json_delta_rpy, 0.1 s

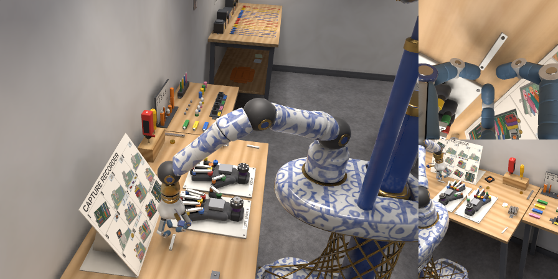R 561 264 46, -1 -1 -100, 99 10 -1, 23, tips 0 -20 133, 17 10 133, -17 9 133. Base. Camera 289 1164 1013, 14 -83 -54, -98 -18 3

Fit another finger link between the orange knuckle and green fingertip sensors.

{"arm": {"position": {"x": 0.2, "y": 3.1, "z": -2.7}, "rotation": {"roll": -0.1, "pitch": 0.0, "yaw": -1.0}, "grip": 0.17}}
